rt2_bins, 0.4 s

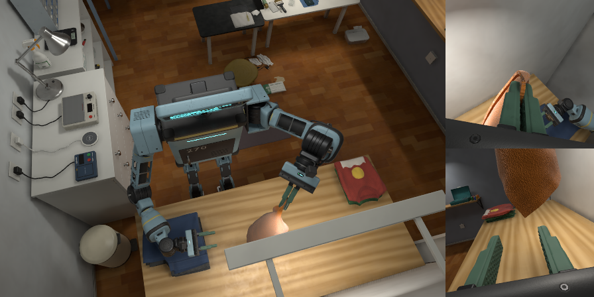R 475 -64 1012, 7 100 -1, 100 -7 1, 46. L 509 165 1516, 62 -61 -49, -71 -71 -1, 3. Base. Camera 704 -69 2414, -43 10 -90, 23 97 -1

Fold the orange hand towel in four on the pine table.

0 126 130 129 130 128 126 148 130 129 127 126 125 167 254 128 128 128
